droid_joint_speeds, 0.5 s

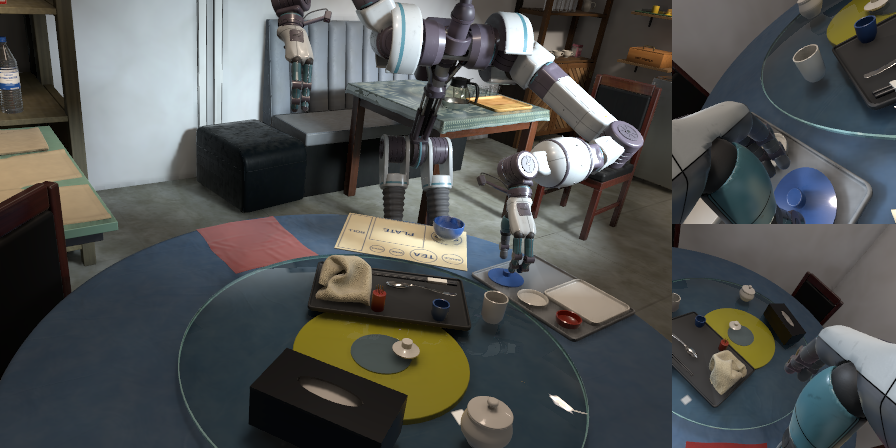R joints 26 147 -34 119 -16 16 149, 529 -560 442, 0 0 -100, 100 0 0, 119, tips 21 -14 152, 30 130 154, 6 130 155. L joints 81 35 -81 108 27 -77 75, 699 26 69, 0 0 -100, -100 1 0, 53, tips 22 -21 153, 30 -94 155, 6 -95 154. Torso joints 484. Base. Camera 1977 -734 794, -88 19 -43, 16 98 9

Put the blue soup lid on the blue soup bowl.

[0.00, 0.00, 0.00, 0.00, 0.00, 0.00, 0.00, 0.00, 0.000, 0.000, 0.000, 0.000, 0.000, 0.000, 0.000, 0.000, 0.000, 0.00, 0.00, -0.02, -0.02, -0.01, 0.01, 0.03, 0.65, 0.000, -0.018, -0.003, 0.000, 0.011, -0.003, 0.000, 0.006, -0.001, -0.001, 0.000, 0.000, 0.000]
